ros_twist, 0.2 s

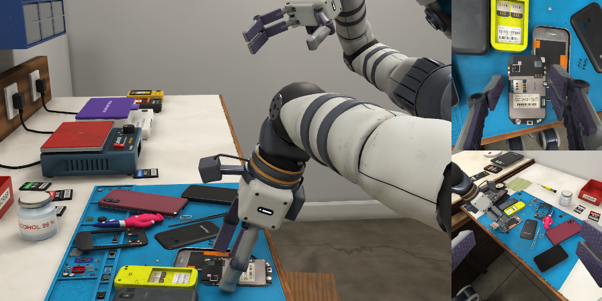R 341 -198 280, 63 60 -50, 66 -75 -5, 120. L 444 71 29, 31 -23 -92, -12 -97 21, 59. Camera 498 662 374, -8 -95 -31, -100 8 0

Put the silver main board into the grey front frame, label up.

right_twist: {linear: {x: 0.000, y: 0.000, z: 0.000}, angular: {x: 0.00, y: 0.00, z: 0.00}}
right_gripper: {position: 0.120}
left_twist: {linear: {x: 0.000, y: 0.000, z: 0.000}, angular: {x: 0.00, y: 0.00, z: 0.00}}
left_gripper: {position: 0.037}
